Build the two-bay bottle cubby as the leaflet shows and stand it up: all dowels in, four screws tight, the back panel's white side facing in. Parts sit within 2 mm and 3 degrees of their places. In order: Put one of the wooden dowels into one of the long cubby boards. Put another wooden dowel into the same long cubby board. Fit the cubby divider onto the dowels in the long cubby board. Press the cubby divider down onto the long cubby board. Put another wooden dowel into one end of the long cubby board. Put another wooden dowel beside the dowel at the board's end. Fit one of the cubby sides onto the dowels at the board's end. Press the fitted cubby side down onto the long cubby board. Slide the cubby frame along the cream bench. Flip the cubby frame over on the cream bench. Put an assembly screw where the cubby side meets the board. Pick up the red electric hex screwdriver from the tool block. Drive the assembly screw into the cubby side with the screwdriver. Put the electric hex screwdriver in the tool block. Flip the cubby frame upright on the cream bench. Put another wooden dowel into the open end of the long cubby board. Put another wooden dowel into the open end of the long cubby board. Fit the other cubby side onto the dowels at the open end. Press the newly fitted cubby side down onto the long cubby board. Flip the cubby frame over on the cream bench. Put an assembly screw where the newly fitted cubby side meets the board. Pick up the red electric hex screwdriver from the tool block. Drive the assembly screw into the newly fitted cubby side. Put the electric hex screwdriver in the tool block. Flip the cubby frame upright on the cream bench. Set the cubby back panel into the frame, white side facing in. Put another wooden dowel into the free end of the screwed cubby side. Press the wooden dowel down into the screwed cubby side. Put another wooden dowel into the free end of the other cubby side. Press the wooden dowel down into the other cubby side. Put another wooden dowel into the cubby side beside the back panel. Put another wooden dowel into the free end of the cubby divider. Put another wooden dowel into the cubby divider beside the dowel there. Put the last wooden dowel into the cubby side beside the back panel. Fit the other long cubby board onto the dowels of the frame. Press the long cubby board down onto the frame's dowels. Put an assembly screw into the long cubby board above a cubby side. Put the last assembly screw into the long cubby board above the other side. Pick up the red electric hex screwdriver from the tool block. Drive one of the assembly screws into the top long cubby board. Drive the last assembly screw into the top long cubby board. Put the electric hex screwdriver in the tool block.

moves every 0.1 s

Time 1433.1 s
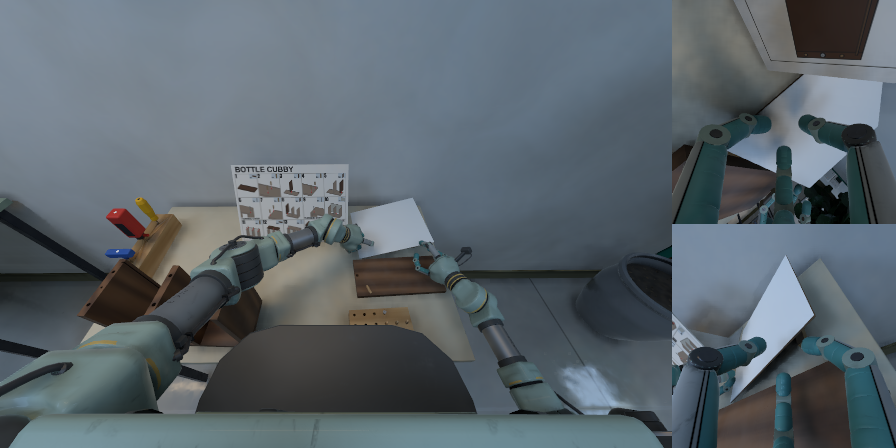C549 R579664367475532591532592476044t500470647i526515647m474515646e596631244 L528672382554576536484468593035t500526647i521488646m477487647e449602314 E500549

R492509526
R492508524 Li508495503
R495505517
R497502509
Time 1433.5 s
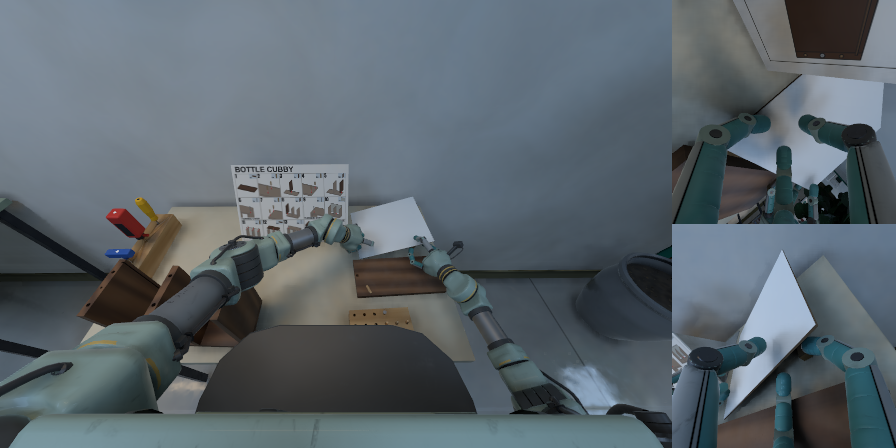C549 R577667375475532591532592476044t500470647i526515647m474515646e595630252 L528672382554576536484468593035t500526647i521488646m477487647e449602314 E500549

Li508495503
Rt500505500i496498500m503499501
Ri495497500 Li509495502
Rt500506500i495497500m504498500
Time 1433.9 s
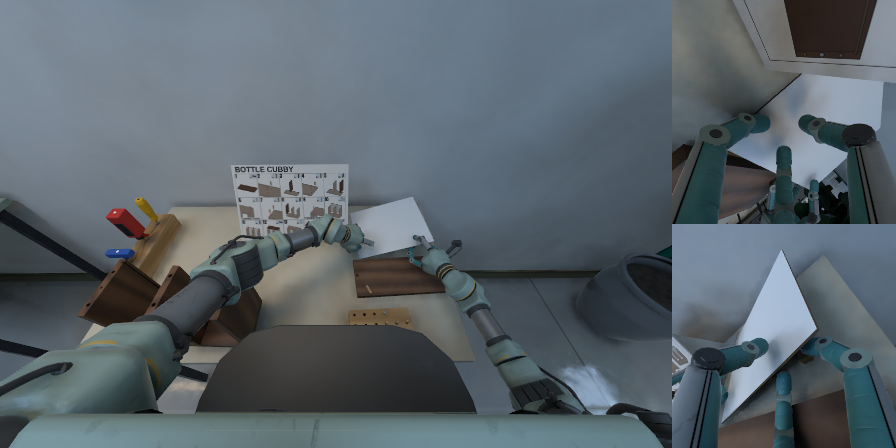C549 R577668376475532591532592476038t500474647i523514647m476514647e595630253 L528672382554576536484468593036t500526647i522488647m477487647e449602314 E500549

Rt500506500i495497500m505497500
Rt500505500i495497500m505497500 Li509495503
Rt500506500i495497500m505497500
Rt500506500i495497500m505497500
